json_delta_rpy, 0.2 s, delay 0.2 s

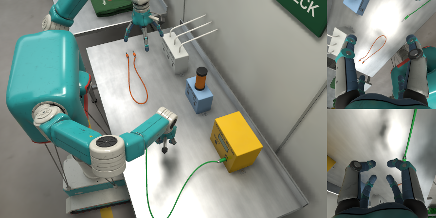R 447 -279 115, 6 22 -97, -50 85 16, 39, tips 0 -26 123, 26 0 123, 0 26 123, -26 0 123. L 419 16 425, 0 0 -100, 0 -100 0, 126, tips 0 73 123, 73 0 123, 0 -73 123, -73 0 123. Base. Camera 327 -851 1107, 11 58 -80, 98 -20 -1

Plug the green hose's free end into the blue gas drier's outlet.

{"right": {"position": {"x": -26.0, "y": 20.0, "z": -12.2}, "rotation": {"roll": -0.8, "pitch": -0.1, "yaw": 6.7}, "grip": 0.30}}
